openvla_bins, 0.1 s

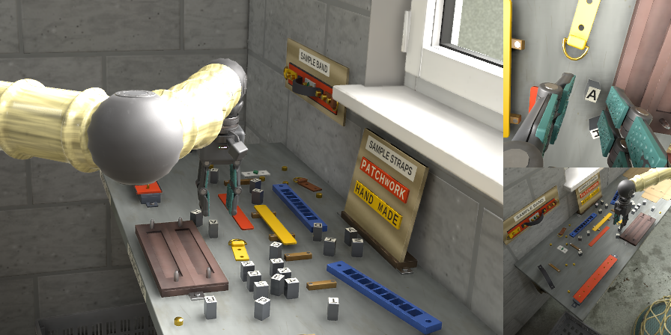R -63 65 1498, -5 94 33, -98 2 -21, 39. Camera 612, 4 -95 -32

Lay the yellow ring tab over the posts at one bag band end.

137 135 114 128 129 129 88
